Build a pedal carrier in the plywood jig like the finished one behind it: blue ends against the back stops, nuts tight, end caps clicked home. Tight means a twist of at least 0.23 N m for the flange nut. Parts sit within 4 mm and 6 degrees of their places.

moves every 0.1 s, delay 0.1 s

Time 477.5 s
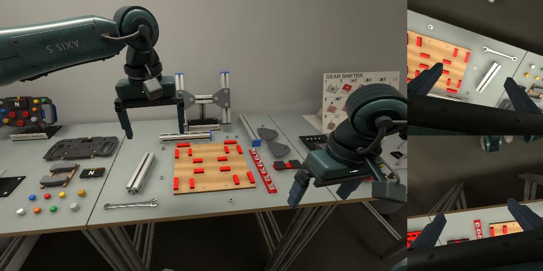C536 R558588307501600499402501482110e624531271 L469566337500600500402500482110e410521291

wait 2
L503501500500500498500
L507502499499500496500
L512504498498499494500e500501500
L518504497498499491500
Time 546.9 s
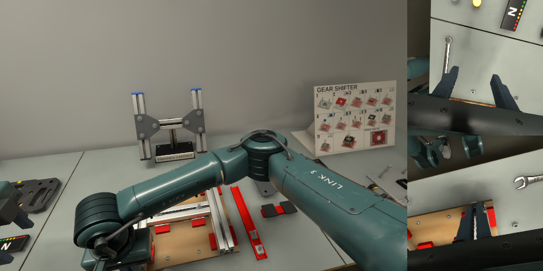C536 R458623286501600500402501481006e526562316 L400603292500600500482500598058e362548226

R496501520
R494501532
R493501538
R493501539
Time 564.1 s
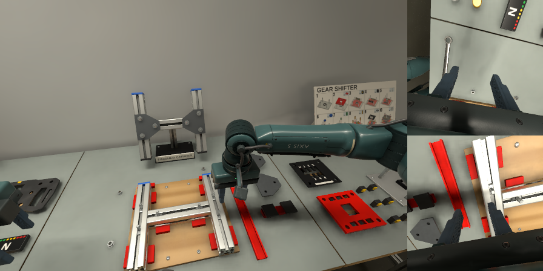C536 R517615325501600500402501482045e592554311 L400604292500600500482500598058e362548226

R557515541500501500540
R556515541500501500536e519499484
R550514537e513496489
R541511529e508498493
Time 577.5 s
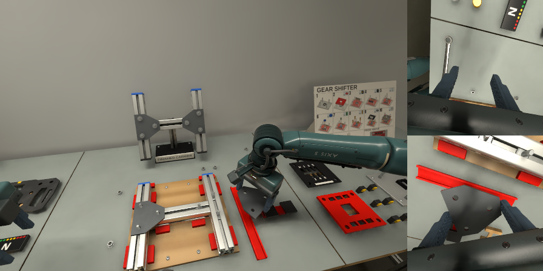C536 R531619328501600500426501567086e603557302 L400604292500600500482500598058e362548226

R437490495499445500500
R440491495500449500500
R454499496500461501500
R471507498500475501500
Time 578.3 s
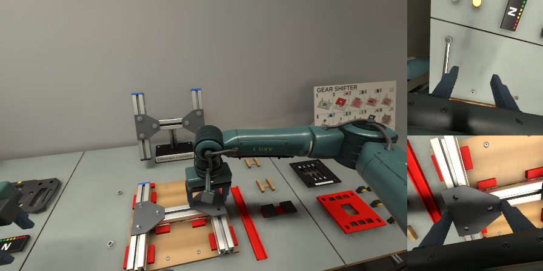C536 R500618325501600500402501481086e574558318 L400604292500600500482500598058e362548226

hold
hold
hold
R501500500
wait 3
R500502500
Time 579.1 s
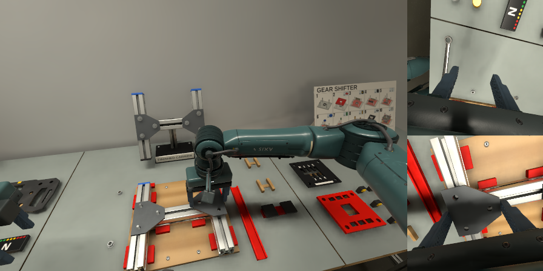C536 R501619325501600500402501482086e574558318 L400604292500600500482500598058e362548226

R500505500
R500508500
R500508500
R500509500
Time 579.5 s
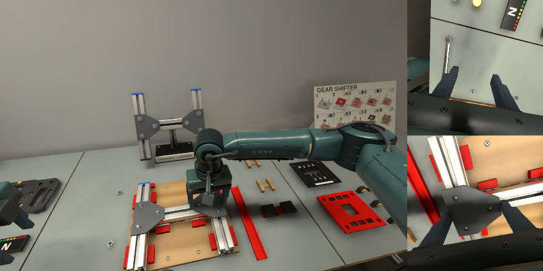C536 R501621325501600500402501482086e574559318 L400604292500600500482500598058e362548226

R499509501
hold
hold
hold
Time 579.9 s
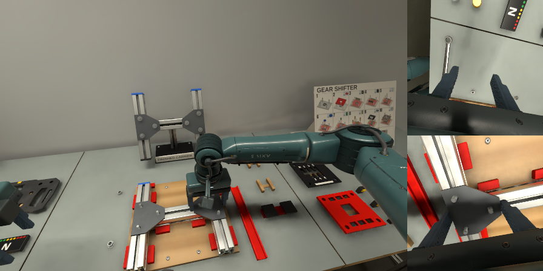C536 R500624326501600500402501482086e574561318 L400604292500600500482500598058e362548226

R500500499500500500514
hold
hold
hold
R500498500
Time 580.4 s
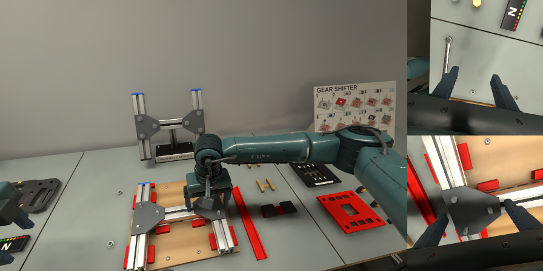C536 R500624325501600500402501482100e574561318 L400604292500600500482500598058e362548226

R500495500
R500490501
R500485500
R500486500
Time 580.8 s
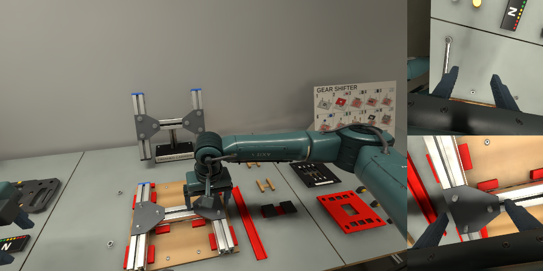C536 R500622325501600500402501482100e574560318 L400604292500600500482500598058e362548226

hold
hold
hold
R500500500 B503498500
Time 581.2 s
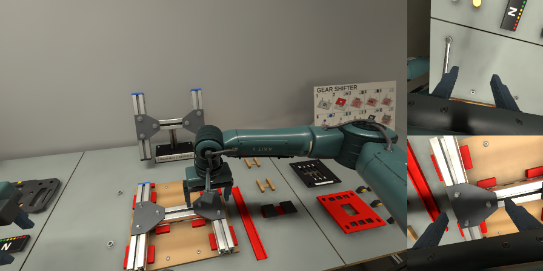C536 R500619326501600500402501482100e574558318 L400604292500600500482500598058e362548226

B514492500
B529485500
B541479500
B544477500
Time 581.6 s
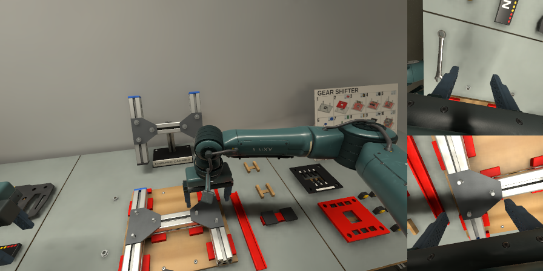C536 R500618326501600500402501482100e574558316 L400604292500600500482500598058e362548225

B538480500
B525487500
hold
hold
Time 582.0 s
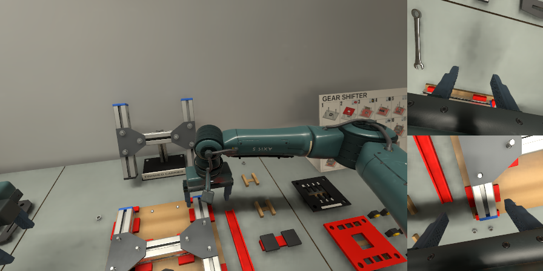C536 R500619325501600499402501482100e574558317 L400604292500600499482501598058e362548225

hold
hold
hold
hold
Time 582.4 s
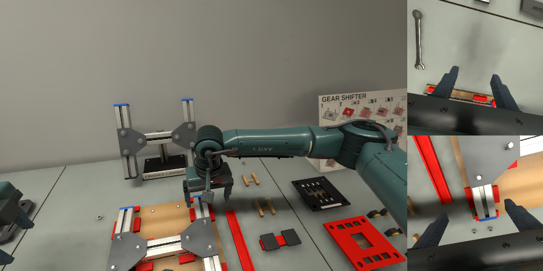C536 R500619326501600500402501482100e574558318 L400604292500600500482500598058e362548226

hold
R496503509500500500460 L506506497500491500470
R492506521500500500460 L514513495500480500500
R488509533500500500460 L522522492500468500500
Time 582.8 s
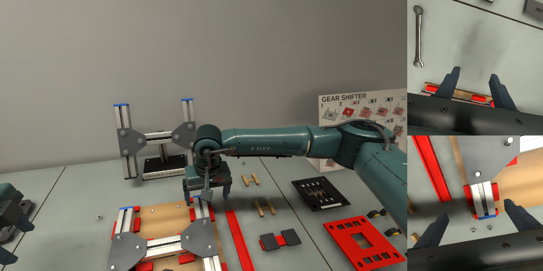C536 R500619327501600500402501482099e573558318 L401604292500600500477500597053e362548227

R485511541500500500460 L528527489500460500500
R483512544500500500460 L531529488500455500500
R484513542500500501460 L532530488500453500500
R488515531501500501465 L531530488500453500500
